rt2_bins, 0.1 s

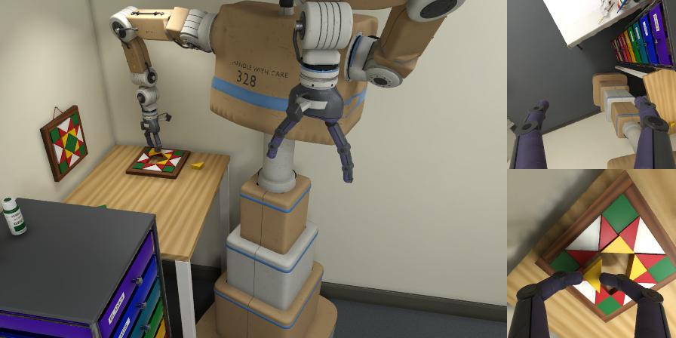R -25 -575 47, 0 0 -100, 38 92 0, 21, tips 0 -19 130, 0 18 131. L 409 257 480, 0 0 -100, 0 -100 0, 126, tips 0 75 146, 0 -74 147. Base. Camera 983 475 840, -74 -42 -53, -51 86 3

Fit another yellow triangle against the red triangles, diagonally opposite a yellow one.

0 128 129 126 128 128 127 242 128 128 128 128 128 128 128 128 128 128 128 128 0 128 128 128 128 128 128 128 128 128
